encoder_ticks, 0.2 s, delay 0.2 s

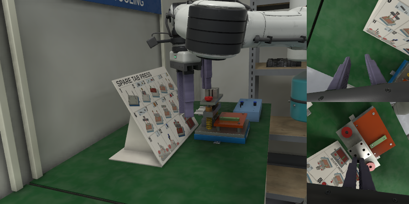R joints 95 13 -83 88 -85 99 -164, 445 -9 195, 0 0 -100, -87 50 0, 7. L joints 92 71 -80 124 97 -99 -78, 360 300 178, 0 0 -100, 75 -67 0, 39. Torso joints 335. Base. Camera -11 934 370, 59 -78 -22, -80 -60 -6
3126,2194,1108,3051,1077,3173,181,7,3089,2854,1139,3461,3153,919,1163,39,335,0,0,2048

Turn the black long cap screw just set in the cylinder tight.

3137,2196,1097,3050,1088,3163,481,0,3090,2854,1140,3461,3154,918,1163,39,334,0,0,2048
